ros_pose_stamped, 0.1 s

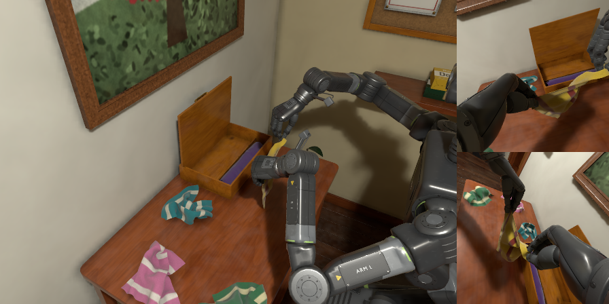R 523 -45 294, 6 8 -99, 61 79 10, 0, tips 15 40 124, 21 55 125, 4 52 125, -12 48 122, -28 50 110. L 510 127 253, 12 -40 -91, -99 -9 -9, 0, tips 14 -44 125, 20 -56 127, 3 -47 126, -12 -47 122, -28 -49 109. Camera 237 894 982, 37 -69 -62, -88 -47 0
right_pose: {position: {x: 0.5227, y: -0.0449, z: 0.2938}, orientation: {x: 0.324, y: 0.945, z: 0.049, w: 0.015}}
right_gripper: {position: 0.0000}
right_thumb: {thumb_x: 0.0155, thumb_y: 0.0401, thumb_z: 0.1241}
right_index: {index_x: 0.0208, index_y: 0.0552, index_z: 0.1251}
right_middle: {middle_x: 0.0042, middle_y: 0.0520, middle_z: 0.1252}
right_ring: {ring_x: -0.0121, ring_y: 0.0480, ring_z: 0.1220}
right_little: {little_x: -0.0277, little_y: 0.0500, little_z: 0.1095}
left_pose: {position: {x: 0.5099, y: 0.1273, z: 0.2533}, orientation: {x: 0.713, y: -0.667, z: 0.185, w: 0.111}}
left_gripper: {position: 0.0000}
left_thumb: {thumb_x: 0.0145, thumb_y: -0.0442, thumb_z: 0.1253}
left_index: {index_x: 0.0196, index_y: -0.0562, index_z: 0.1269}
left_middle: {middle_x: 0.0030, middle_y: -0.0475, middle_z: 0.1257}
left_ring: {ring_x: -0.0123, ring_y: -0.0468, ring_z: 0.1217}
left_little: {little_x: -0.0276, little_y: -0.0491, little_z: 0.1093}

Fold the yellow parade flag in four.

right_pose: {position: {x: 0.5204, y: -0.0490, z: 0.2887}, orientation: {x: 0.266, y: 0.963, z: 0.049, w: 0.012}}
right_thumb: {thumb_x: 0.0171, thumb_y: 0.0603, thumb_z: 0.1156}
right_index: {index_x: 0.0201, index_y: 0.0450, index_z: 0.1211}
right_middle: {middle_x: 0.0046, middle_y: 0.0459, middle_z: 0.1222}
right_little: {little_x: -0.0277, little_y: 0.0501, little_z: 0.1095}
left_pose: {position: {x: 0.5112, y: 0.1286, z: 0.2608}, orientation: {x: 0.709, y: -0.680, z: 0.165, w: 0.081}}
left_thumb: {thumb_x: 0.0172, thumb_y: -0.0699, thumb_z: 0.1148}
left_index: {index_x: 0.0194, index_y: -0.0391, index_z: 0.1202}
left_middle: {middle_x: 0.0044, middle_y: -0.0407, middle_z: 0.1220}
left_ring: {ring_x: -0.0123, ring_y: -0.0475, ring_z: 0.1217}
left_little: {little_x: -0.0275, little_y: -0.0491, little_z: 0.1093}
